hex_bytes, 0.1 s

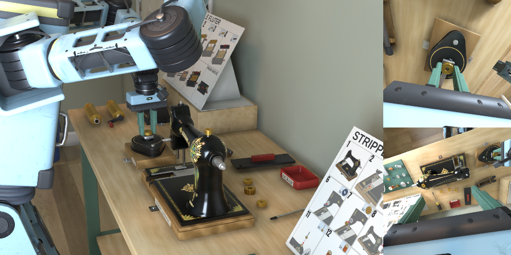R -10 286 1318, 0 100 0, -30 0 95, 110. L -135 611 1602, -1 100 1, -90 0 -43, 26. Base. Camera 696, 0 35 94, 100 0 0

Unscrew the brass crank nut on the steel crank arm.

80080080080080080000080180080080A7F2569FF9800800800
